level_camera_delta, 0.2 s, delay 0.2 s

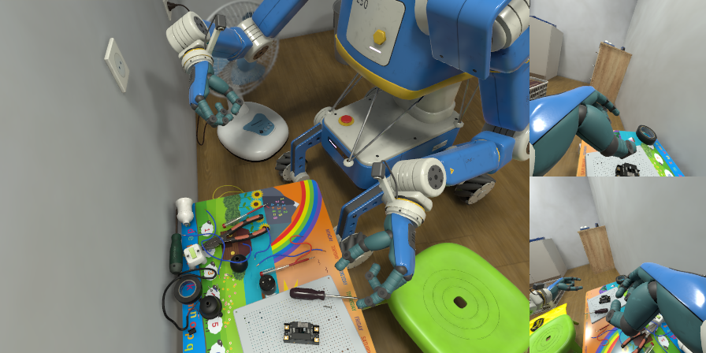R -107 446 515, 70 59 -41, -46 -6 -88, 0, tips 18 35 105, 19 57 106, 6 44 73. L 86 558 214, -83 44 -35, -31 15 94, 38, tips 15 -10 125, 15 -83 126, 6 -43 75. Base. Camera 950, -9 77 63, 99 11 0

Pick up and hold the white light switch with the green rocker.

R511485509513488504504t499498501i498504501m500500501 L413528540507494497501t501500500i500500500m500500500 B500500500
